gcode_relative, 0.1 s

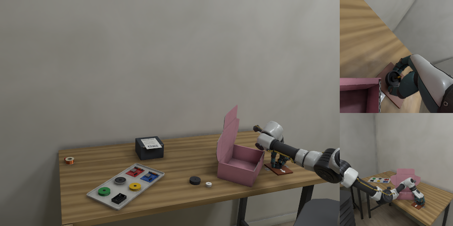R 396 -655 824, 0 0 -100, -33 -94 0, 42, tips 15 17 125, 24 74 125, 6 74 126, -10 43 56, -22 42 51. Base. Camera 53 755 1510, 54 -78 -32, -81 -59 4

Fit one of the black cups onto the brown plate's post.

G91 G1 X0.0 Y0.0 Z0.0 A0.0 B0.0 C0.0 S45.5
M100 (thumb) -0.1 -2.6 0.1
M100 (index) 0.0 2.2 0.1
M100 (middle) 0.0 2.1 0.1
